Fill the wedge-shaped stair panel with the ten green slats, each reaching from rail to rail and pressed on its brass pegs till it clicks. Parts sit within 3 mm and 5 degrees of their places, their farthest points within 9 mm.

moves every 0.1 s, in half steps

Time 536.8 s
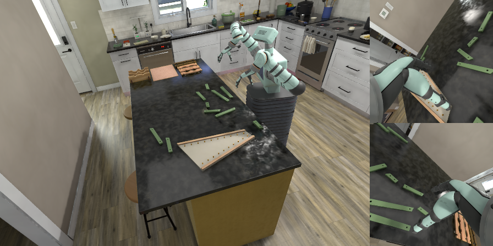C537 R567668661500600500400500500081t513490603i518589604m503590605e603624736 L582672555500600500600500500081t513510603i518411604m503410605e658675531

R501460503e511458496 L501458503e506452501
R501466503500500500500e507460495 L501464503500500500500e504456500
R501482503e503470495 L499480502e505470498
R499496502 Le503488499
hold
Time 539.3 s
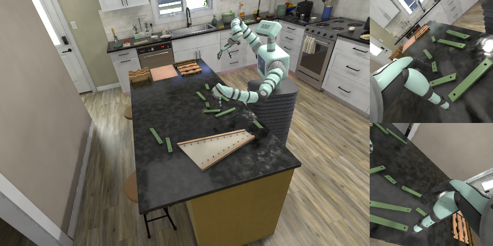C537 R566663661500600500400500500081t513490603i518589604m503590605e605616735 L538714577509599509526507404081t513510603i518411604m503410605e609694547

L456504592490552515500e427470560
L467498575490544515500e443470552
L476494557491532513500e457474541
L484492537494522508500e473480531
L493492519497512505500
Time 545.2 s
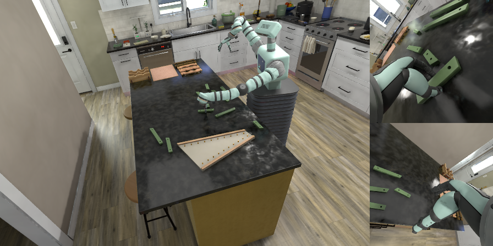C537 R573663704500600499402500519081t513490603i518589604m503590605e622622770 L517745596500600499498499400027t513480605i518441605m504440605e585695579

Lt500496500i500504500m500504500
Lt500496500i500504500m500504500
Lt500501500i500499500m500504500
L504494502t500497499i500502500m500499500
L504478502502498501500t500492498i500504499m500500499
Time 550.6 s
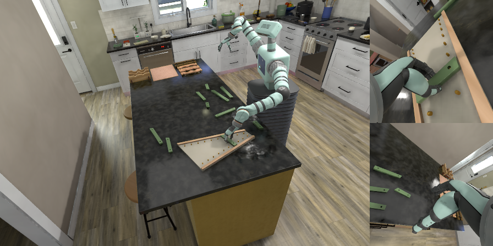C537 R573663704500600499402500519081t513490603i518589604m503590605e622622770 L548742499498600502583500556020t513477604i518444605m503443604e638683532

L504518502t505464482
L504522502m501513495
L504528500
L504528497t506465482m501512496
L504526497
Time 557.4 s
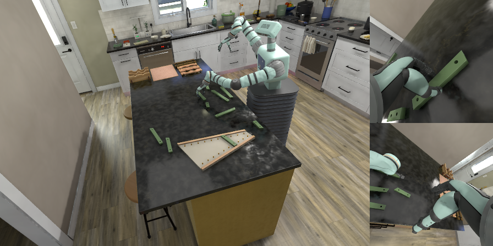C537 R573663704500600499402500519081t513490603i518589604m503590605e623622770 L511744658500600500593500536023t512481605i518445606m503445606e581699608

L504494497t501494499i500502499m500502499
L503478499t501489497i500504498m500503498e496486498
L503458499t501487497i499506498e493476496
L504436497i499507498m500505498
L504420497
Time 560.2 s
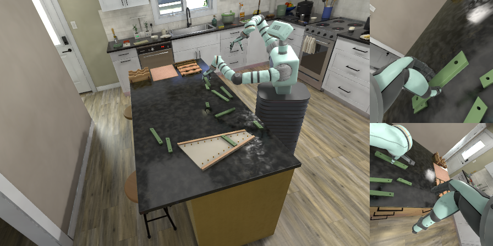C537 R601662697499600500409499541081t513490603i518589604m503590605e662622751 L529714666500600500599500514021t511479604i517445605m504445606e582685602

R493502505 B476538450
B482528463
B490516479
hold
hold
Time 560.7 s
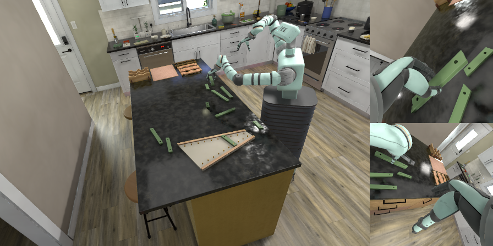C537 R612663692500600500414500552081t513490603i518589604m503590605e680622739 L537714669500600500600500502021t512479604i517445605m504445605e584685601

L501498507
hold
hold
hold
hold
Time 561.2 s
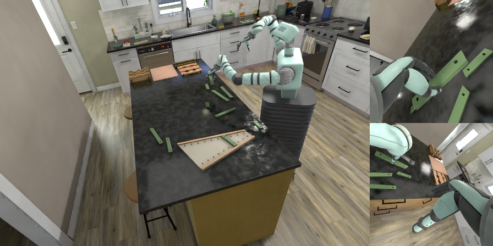C537 R612663693500600500414500551081t513490603i518589604m503590605e680622739 L537714670500600500600500502021t512479604i517445605m504445605e583685600

hold
hold
hold
L502498470500498500500
L499500439500496500500
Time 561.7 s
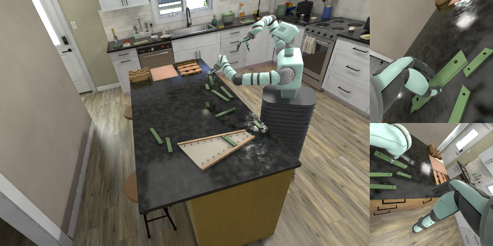C537 R612663694500600499414500551081t513490603i518589604m503590605e680622739 L537714668500600500600500503021t512479604i517445605m504445605e583685598

L497502413500494500500
L497504400500492500500
L496506393500490500500
L495506390501490498500
L495506390501490498500
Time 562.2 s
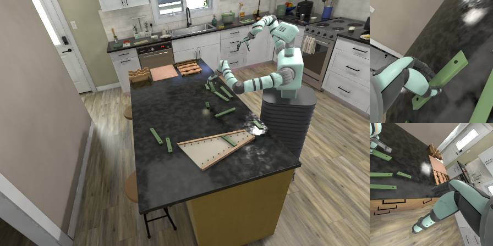C537 R612663693500600500414500551081t513490603i518589604m503590605e680622739 L536716642500600500600500510021t512479604i517445605m504445605e580690574

L495506390498490499500
L496506388498490499500
L494504387498490499500
L495506390498490499500
L495506390500488500500
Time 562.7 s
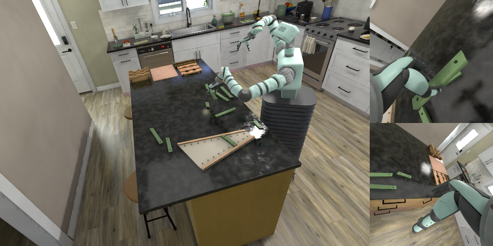C537 R612663693500600500414500551081t513490603i518589604m503590605e680622739 L534719612500600500598500519021t512479604i517445605m504445605e584691548

L495506390500488500500
L497506391498490499500
L496506393498490499500
L496504393500490500500
L496504393500490500500
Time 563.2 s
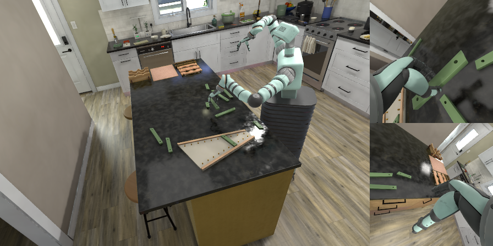C537 R611663693500600500414500551081t513490603i518589604m503590605e680622739 L532721582500600500596500528021t512479604i517445605m504445605e596688526

L497506391500490500500
L497506391500490500500
L496504393498490499500
L496504393498490499500
L496506393500490500500
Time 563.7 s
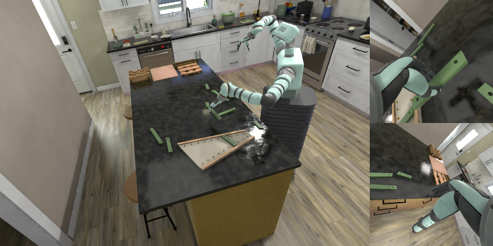C537 R611663693500600500414500551081t513490603i518589604m503590605e680622739 L531724552501600500593499537021t512479604i517445605m504445605e610680512

L496506393499490502500
L496504393499490502500
L498504394500488500500
L498506394498488499500
L498504394497490501500
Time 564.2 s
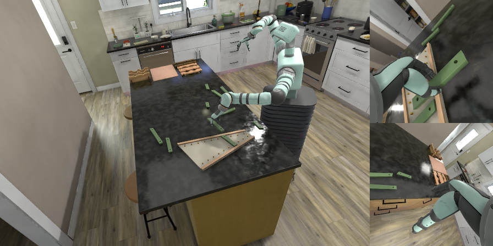C537 R612663693500600500414500551081t513490603i518589604m503590605e680622739 L529726522501600501589499546021t512479604i517445605m504445605e619672506

L498504394499490502500
L497506395500490500500
L498510402498490499500
L498522423497492501500
L499534444499494502500
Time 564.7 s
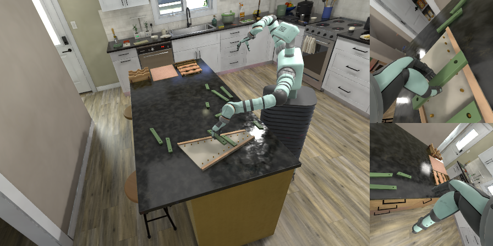C537 R611663693500600500414500551081t513490603i518589604m503590605e680622739 L528730495500600500585500553021t512479604i517445605m504445605e621674505

L501538471500496500500
L504532493
L504518502
hold
hold
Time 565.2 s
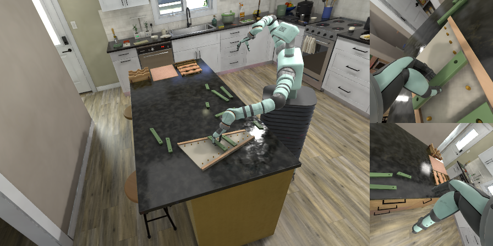C537 R611663693500600500414500551081t513490603i518589604m503590605e680622739 L527738491500600500584500555021t512479604i517445605m504445605e620679506

hold
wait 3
L503494504
hold
hold
hold
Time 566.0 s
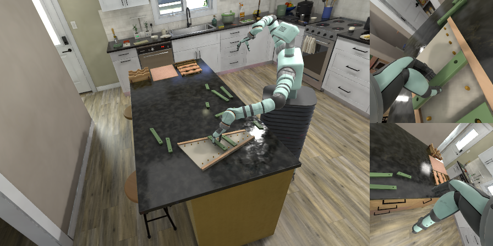C537 R611663693500600500414500551081t513490603i518589604m503590605e680622739 L527738491500600500584500555021t512479604i517445605m504445605e620679506

L503496499
L502498496498502499500
L503500499
L502502501
L504506502t500489498i501506499m500505499
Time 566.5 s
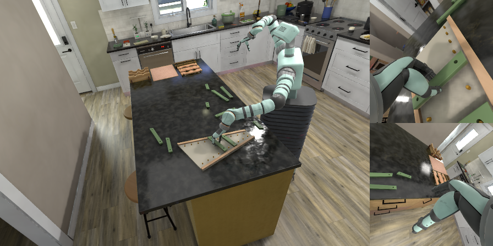C537 R611663693500600500414500551081t513490603i518589604m503590605e680622739 L527739490501600500584500554021t512479604i517445605m504445605e620680506

L504506502
L504502502
hold
hold
L502496501
hold
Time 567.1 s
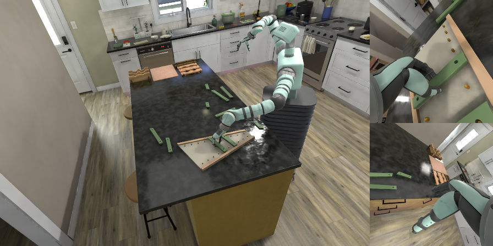C537 R611663693500600500414500551081t513490603i518589604m503590605e680622739 L527740490501600500584500554021t512479605i519445606m503445606e620680506

Lt500485495i499508497m500506497
L504502502t502474490i499516494m500510495
L504510502t504463482i498523489m500514493
L504514502
L504516502t505463481i497524489m501515494
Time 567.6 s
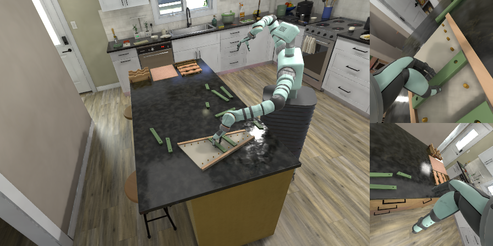C537 R612663693500600500414500551081t513490603i518589604m503590605e680622739 L527742490500600499584500554019t512478604i520446605m502446605e619682506

L502522501
L502528501
L502528501
L502526501
L502514501
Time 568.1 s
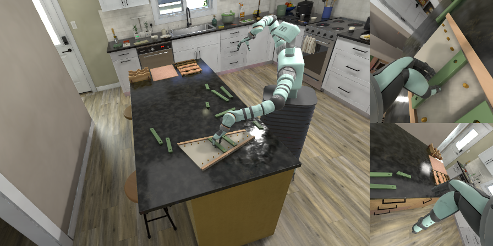C537 R612663693500600499414500551081t513490603i518589604m503590605e680622739 L527742490500600499584501554019t512477604i520446605m503445605e619683506

L502500501
L502494501
L502490501
L503488504
L503490504
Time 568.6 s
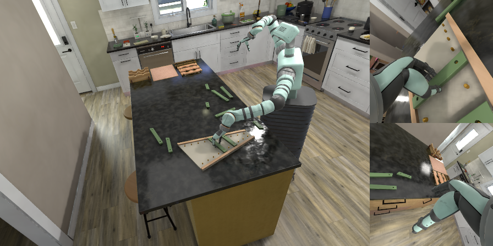C537 R611663692500600500414500551081t513490603i518589604m503590605e680622739 L527741490501600499584500554019t512478604i520447605m503446605e620681506

hold
hold
L503494504t502479494i498513496m501508497
L503496504t500501500i500501500m500501500
L503498504i500499500m500499500
Lt500501500i500499500m500498500
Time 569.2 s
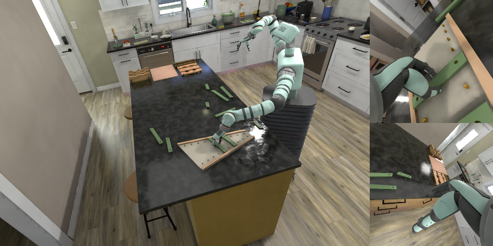C537 R612663693500600500414500551081t513490603i518589604m503590605e680622739 L527741490501600499584500554024t512481604i520445605m503444606e620681506

L504494502t500501500i500498500m500498500
L504490502t500502500i500498500m500498500
L504482502t501506500i500491500m500492500
L504474502500502500500t501508500i499489500m500490499
L506462510500508500500t501506500i498492500
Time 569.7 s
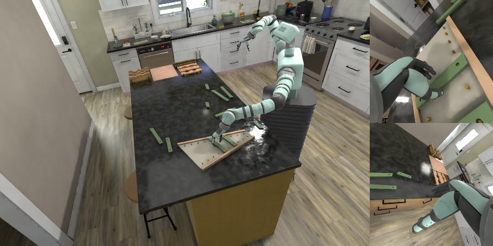C537 R611663693500600500414500551081t513490603i518589604m503590605e680622739 L527738491501600500585500553039t513487604i520435606m503436605e620679506

L511456523500514500500t500503500
L518468549500526500500m501499500
L524480573500538500500
L529490589502546501500
L532494597502548501500t500499500
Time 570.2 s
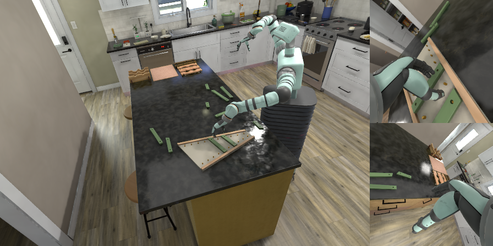C537 R612663693500600500414500551081t513490603i518589604m503590605e680622739 L533732508500600499597500524043t513489604i518434605m504433605e625667504

L535496600502550501500
L535496600502552501500
L533496599500552500500
L532496601501552498500
L532496601503552499500
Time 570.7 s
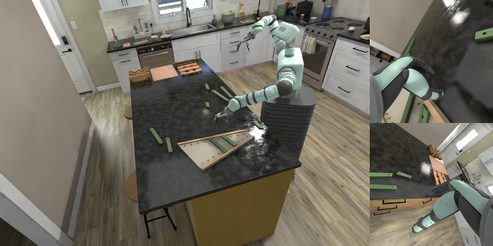C537 R611663693500600500414500551081t513490603i518589604m503590605e680622739 L541732535500600499597500476042t513488604i518434605m504433605e626658506

L533496599503550499500
L535496600503550499500
L532496601502552501500
L532496601502552501500
L532496601503552499500
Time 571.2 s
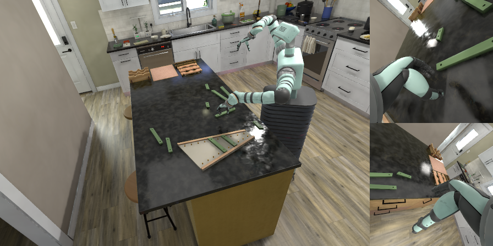C537 R612663693500600500414500551081t513490603i518589604m503590605e680622739 L549732562500600500575500434042t513488604i518434605m504433605e624670504

L531498598503550499500
L530500591500546500500
L526508578500540500500
L521518560502534501500
L512526535502522501500
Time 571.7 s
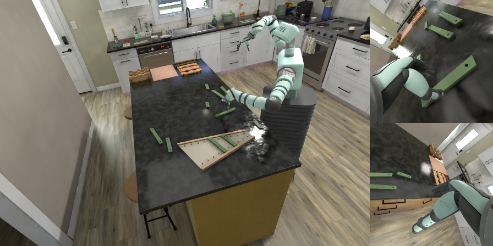C537 R611663693500600500414500551081t513490603i518589604m503590605e680622739 L555736583500600500545500411042t513488604i518434605m504433605e615686509

L505528512500510500500
L504518502500504500500
hold
hold
hold
L503510499t500495500i499505500m500505500
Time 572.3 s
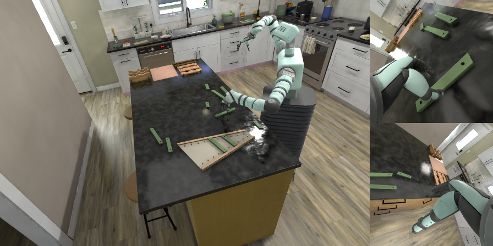C537 R612663693500600500414500551081t513490603i518589604m503590605e680622739 L555739584500600500542500409042t513488604i518434605m504433605e614690510

L502522496501498498500
L502520496t500495500i500505500m500505500
L503514499t500496500i500506500m500505500
L503506499t500496500i500506500m500505500
Li500506500m500505500
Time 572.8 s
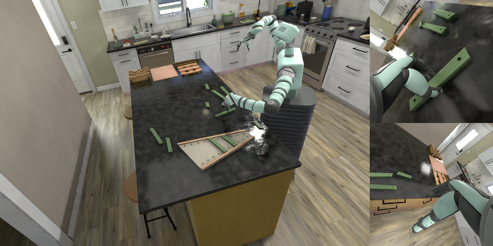C537 R611663693500600500414500551081t513490603i518589604m503590605e680622739 L555744583501600501543500410027t513482604i518442606m504441605e615693510

Lt500496500i500506500m500505500
Lt500496500i500504500m500505500
Lt500501500i500500499m500505500
L502494501t500496499i500504499m500500499
L502480501t501491498i500506498m500501499
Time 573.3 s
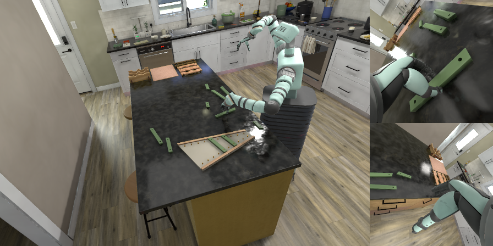C537 R611663693500600500414500551081t513490603i518589604m503590605e680622739 L555744583501600500543500410024t513482605i518445605m504446606e615693510

L501462498499498502500t501487497i500508498m500501499
L496446485499486502500m500503499
L490442466500474500500i499508498m500504499
L479458440500462500500
L470478418500456500500
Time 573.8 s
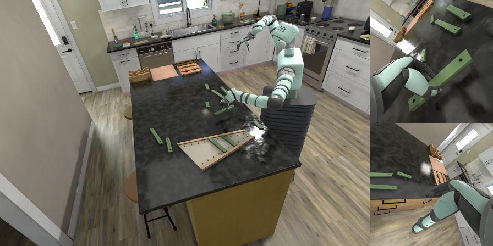C537 R612663693500600500414500551081t513490603i518589604m503590605e680622739 L552733575500600500559500419022t513480604i518446605m504445605e618681507

L466492407500454500500e530458486
L464496403500452500500
L464498403500452500500
L464496403500452500500
L464496403497452501500
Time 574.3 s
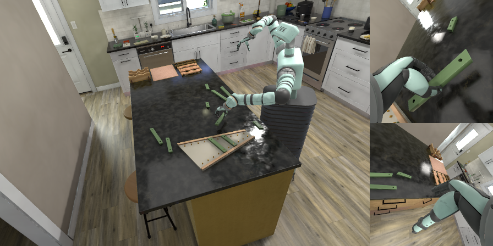C537 R611663693500600500414500551081t513490603i518589604m503590605e680622739 L542732549501600501588500453022t513480604i517446605m504445605e625669504

L464496403497452501500
L464496403497452501500
L465498404500452500500
L464498403500452500500
L464498403497452501500
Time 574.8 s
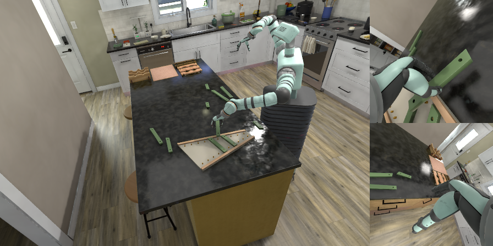C537 R611663693500600500414500551081t513490603i518589604m503590605e680622739 L531732522500600502600500496022t513480604i517446605m504445605e624670504

L465498404497452501500
L465498404497452501500
L465498409497454501500
L465498413498456499500
L471502425498460499500
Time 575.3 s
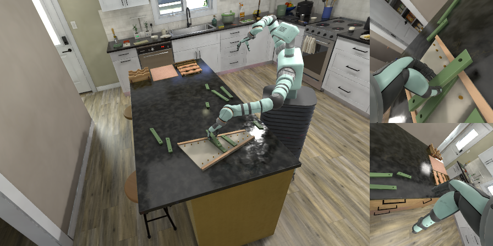C537 R611663693500600500414500551081t513490603i518589604m503590605e680622739 L521732496500600501592499539022t513480604i517446605m504445605e616681508

L478510442497468501500
L487520464497478501500
L495526484497488501500
L499516497
hold
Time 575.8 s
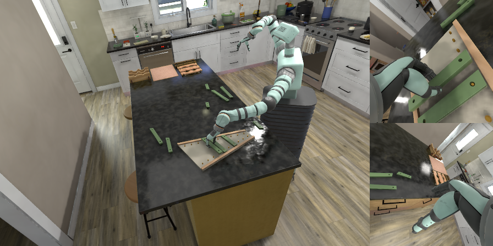C537 R611663693500600500414500551081t513490603i518589604m503590605e680622739 L517737486500600501584500555022t513480604i517446605m504445605e610687513

hold
hold
L501494503504500502500
L502494501507500504500
L504498502
